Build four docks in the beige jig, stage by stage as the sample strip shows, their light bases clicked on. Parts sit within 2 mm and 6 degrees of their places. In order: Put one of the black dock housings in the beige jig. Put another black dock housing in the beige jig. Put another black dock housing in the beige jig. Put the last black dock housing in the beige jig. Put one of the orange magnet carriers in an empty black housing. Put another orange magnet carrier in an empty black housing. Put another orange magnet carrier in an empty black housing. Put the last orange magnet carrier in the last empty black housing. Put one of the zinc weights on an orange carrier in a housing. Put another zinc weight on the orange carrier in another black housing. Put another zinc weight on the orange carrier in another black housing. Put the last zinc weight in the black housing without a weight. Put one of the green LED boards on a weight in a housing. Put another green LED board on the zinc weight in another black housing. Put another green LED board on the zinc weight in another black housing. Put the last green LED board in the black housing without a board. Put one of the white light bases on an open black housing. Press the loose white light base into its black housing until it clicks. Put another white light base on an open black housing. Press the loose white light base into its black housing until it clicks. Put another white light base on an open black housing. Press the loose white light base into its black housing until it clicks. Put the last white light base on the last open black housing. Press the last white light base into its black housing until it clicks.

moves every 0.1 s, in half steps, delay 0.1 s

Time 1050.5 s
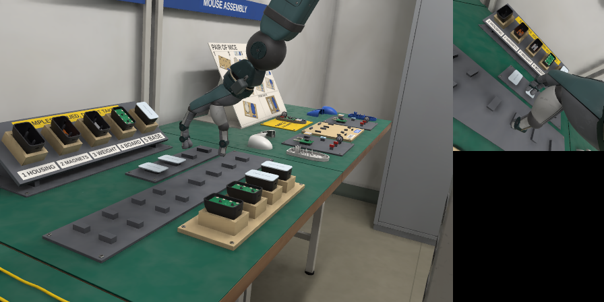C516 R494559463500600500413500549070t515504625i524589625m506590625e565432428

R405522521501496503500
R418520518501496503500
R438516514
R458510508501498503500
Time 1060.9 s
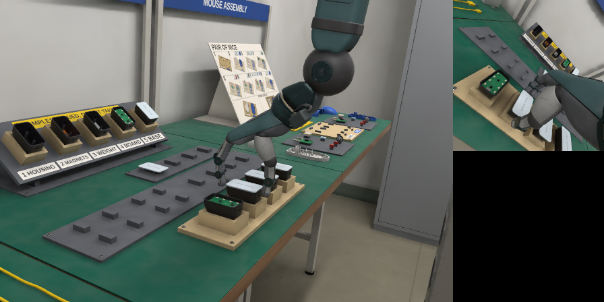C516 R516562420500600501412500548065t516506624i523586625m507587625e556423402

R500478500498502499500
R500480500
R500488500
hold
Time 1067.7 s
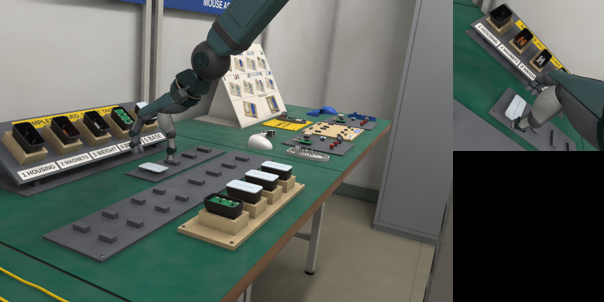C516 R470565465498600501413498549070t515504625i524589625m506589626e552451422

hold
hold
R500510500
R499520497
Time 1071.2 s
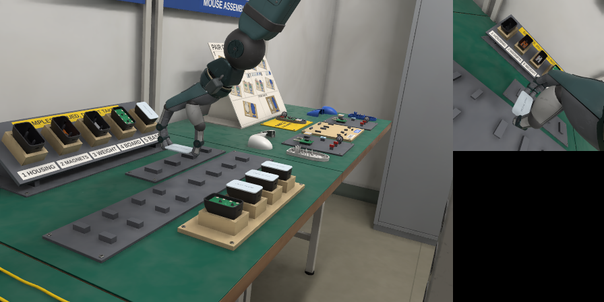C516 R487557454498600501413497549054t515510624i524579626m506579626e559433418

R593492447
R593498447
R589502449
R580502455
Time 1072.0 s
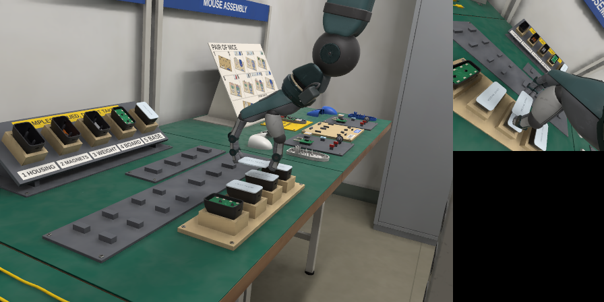C516 R522556435498600501413498549054t515510624i524579626m506579626e567418413

hold
R500500500
hold
B501500500
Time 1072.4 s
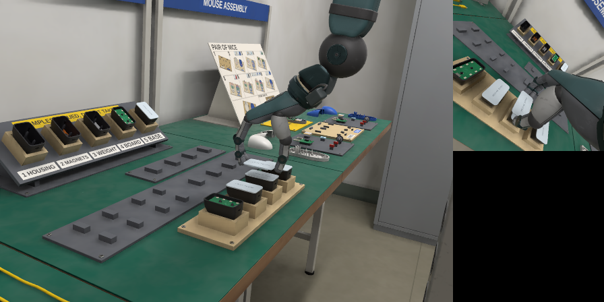C516 R523556434498600501413498549054t515510624i524579626m506579626e568418413

B509500500
B524500500
B539500500
B550500500
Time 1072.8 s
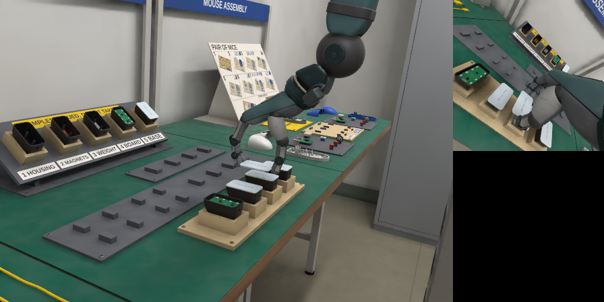C516 R520556429498600500413498549054t515510624i524579626m506579626e566418409

B554500500
B552500499
B543500499
B530500500
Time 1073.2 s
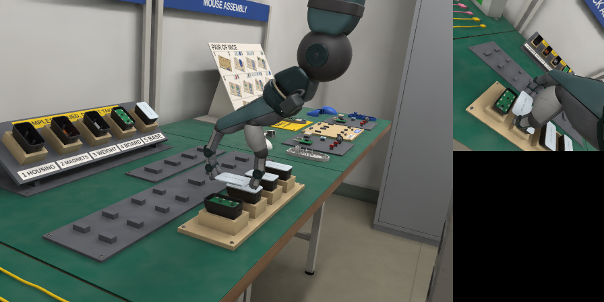C516 R509556409498600501413498549054t515510624i524579626m506579626e555418390

B514500500
hold
hold
hold
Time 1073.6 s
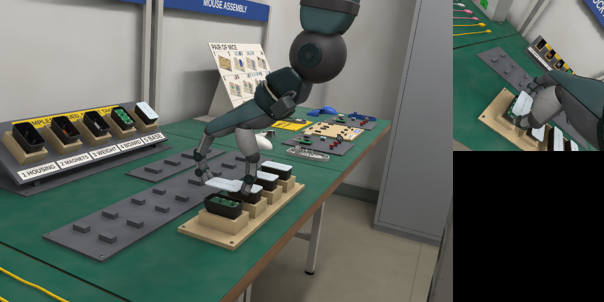C516 R507556404498600501413498549054t515510624i524579626m506579626e551418383

hold
hold
hold
hold
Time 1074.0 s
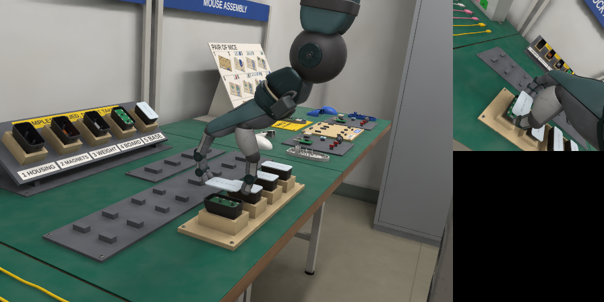C516 R507556404498600501413498549054t515510624i524579626m506579626e551418383

hold
R500508500
R500518500501500503500
R497524501
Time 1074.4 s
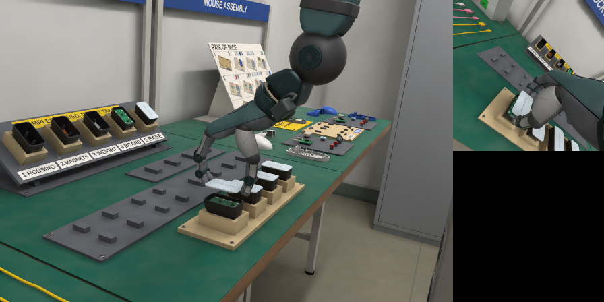C516 R507557404498600501413498549054t515510624i524579626m506579626e551418384

R498526499501502503500
R500520500
R500512500
R500504500
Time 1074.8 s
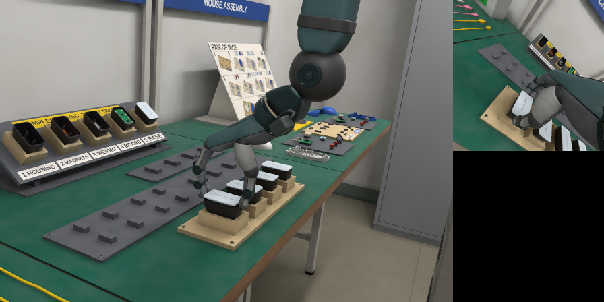C516 R506562404496600501414496550054t515510624i524579626m506579626e547423385

R500502500
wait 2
Rt501505500m500498499
Rt500502500i500499500m500499500
Rt500499500i500501500m500501500
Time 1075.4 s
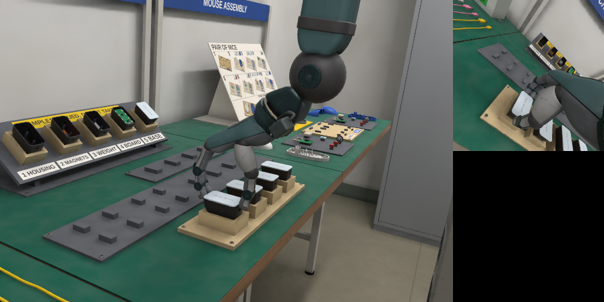C516 R506562404496600501414496550054t515509624i524578626m506579626e547423386

Rt500497500i500504500m500504500
Rt500495500i500506500m500506500
Rt500495500i500508500m500507500
Rt500499500i500505500
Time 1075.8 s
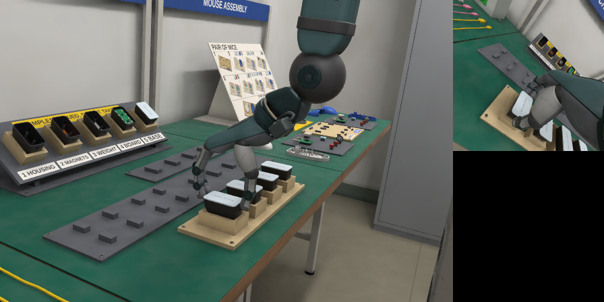C516 R506562404496600501414496550060t515506624i524582626m506582625e547424386

Rt500502500
R500498500
R500492500499500497500
R500484500498498496500
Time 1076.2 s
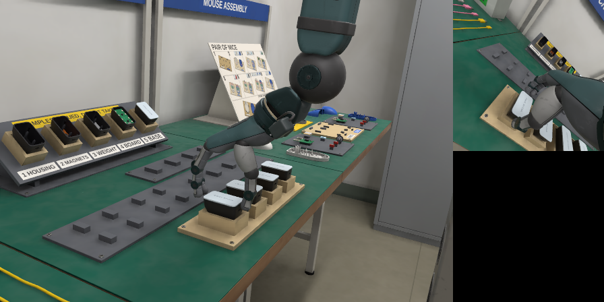C516 R506562404496600501414496550066t515506624i524587626m506587626e547423386

R498480499499498494500
R498480499
R499488502499500497500
hold
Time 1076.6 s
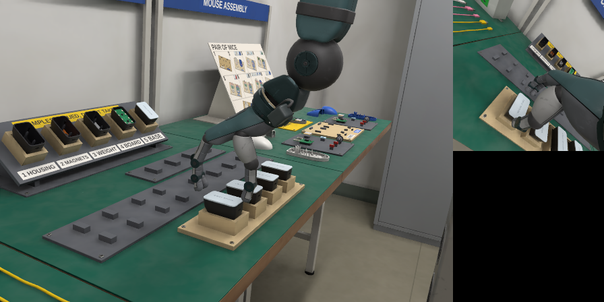C516 R506558404499600500413499549065t515506624i524587626m506587626e549420384

R500500500
Rt500507501i500495500m500494500
Rt500513501i500489500m500488500
Rt500512500i500489500m500488500
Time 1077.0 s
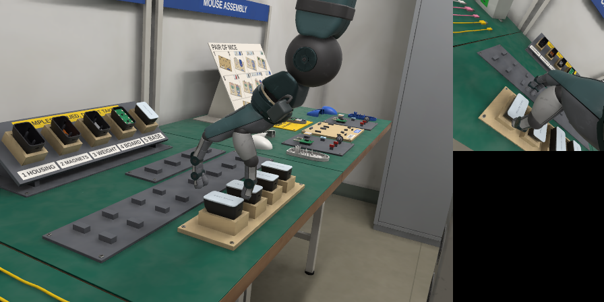C516 R506558404500600500413500549063t515507624i524586626m506586626e550419384

Rt500510500i500489500m500489500
Rt500503500i500494500m500494500
Rt500503500i500495500
Rt500500499
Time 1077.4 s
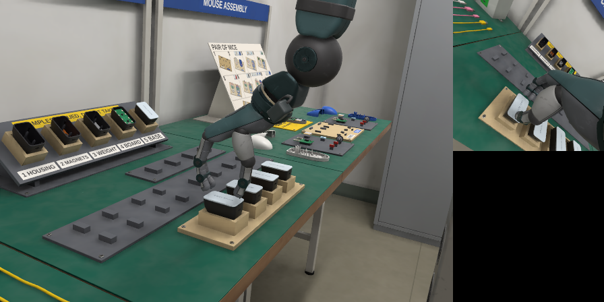C516 R506558404500600500413500549037t515520625i524573626m506572626e550419384

Rt500505499i499496499m500497499
Rt500502500i499500500m500499500
Ri500501500
Rm500501500
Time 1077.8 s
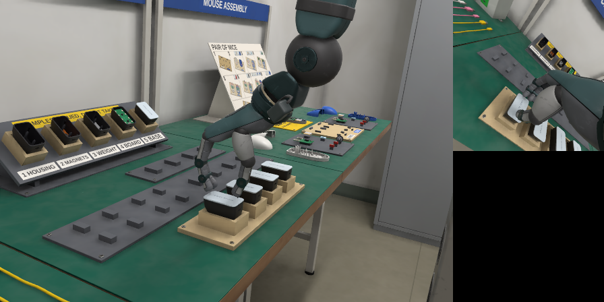C516 R506558404500600500413500549032t515523624i523570625m506570625e550419384

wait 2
R501504498
R504508498
R503508499
R500508500
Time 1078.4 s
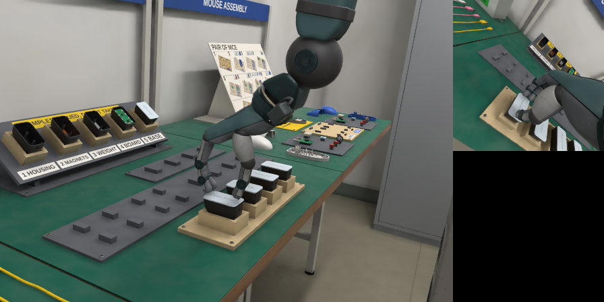C516 R506559404500600500413500549033t515523625i524571626m506571625e549420384

R500508500
R500510500
R500512500
R501516498
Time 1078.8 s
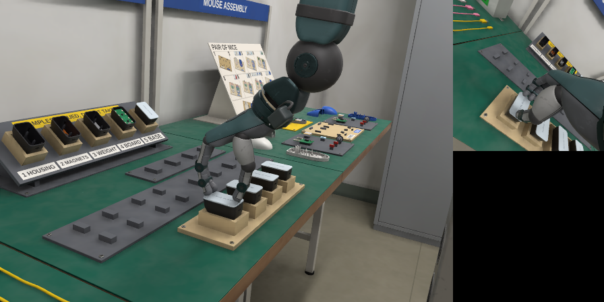C516 R506560404500600500413500549033t515522625i524571625m506571625e549421385

R501518498t500501500
R501520498
R503522499t500502500
hold
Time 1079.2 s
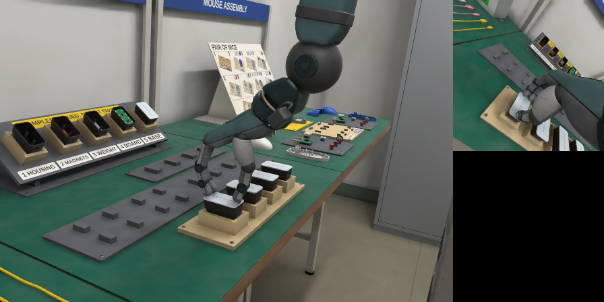C516 R506560404500600500413500549033t515522624i524570625m506570625e548421385

Rt500503500m501501501
hold
R502520501
R500508500m500502501
R497494501t500497500i500508500m500509501
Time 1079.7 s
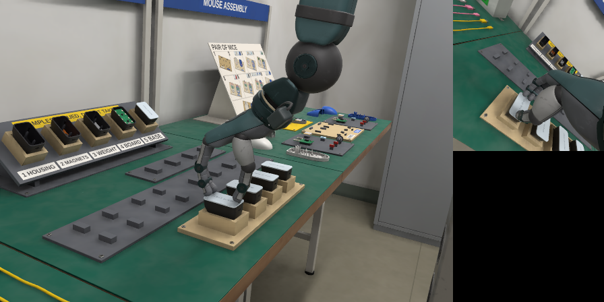C516 R506560404500600500413500549033t515522624i524570625m507570625e549421385

R500484500t500482500i500523500m500523500
R507474497t500470500i500531500m500532499
R514460493t500469498m500528499
R522446488500500500500i500513498m500516499
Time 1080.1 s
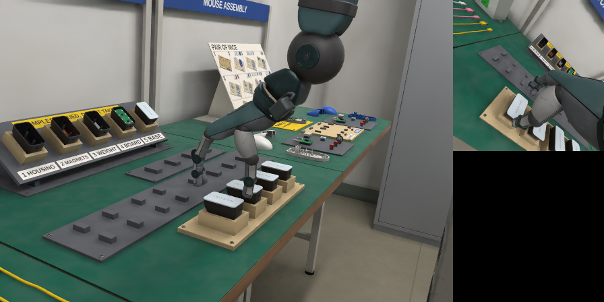C516 R507556404500600500413500549081t515501626i524597626m507596626e551418383

R534432482t500492498i500505499
R543424478
R542430480
R534444482
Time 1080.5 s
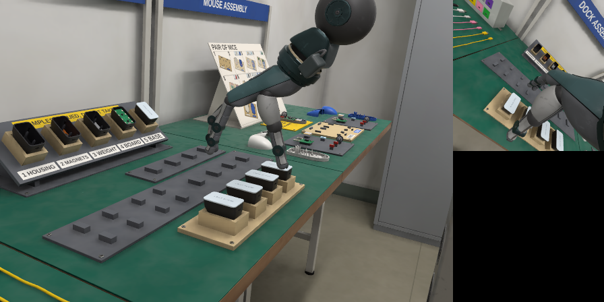C516 R515541400500600500413500549096t515488623i524605625m507606625e562406377

R523460487
R514476493
R507488497
hold
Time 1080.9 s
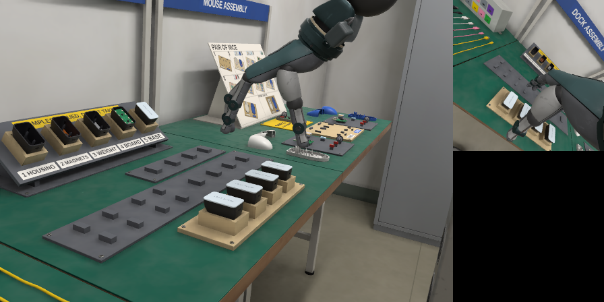C516 R519533397500600500413500549096t515488623i524605624m507606625e572398372

R500500500
hold
hold
hold
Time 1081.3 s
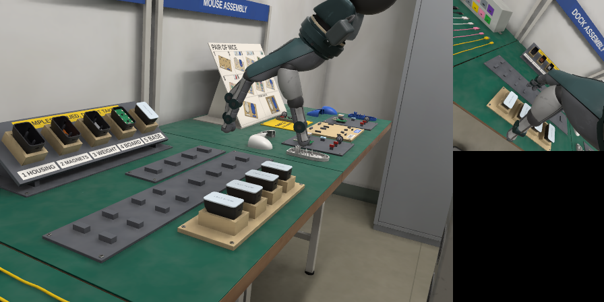C516 R519533397500600500413500549096t515488623i524605624m507606625e573398371

hold
hold
hold
hold
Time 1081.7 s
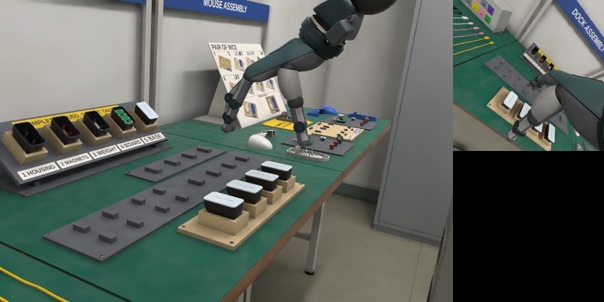C516 R519533397500600500413500549096t515488623i524605624m507606625e573398371

done
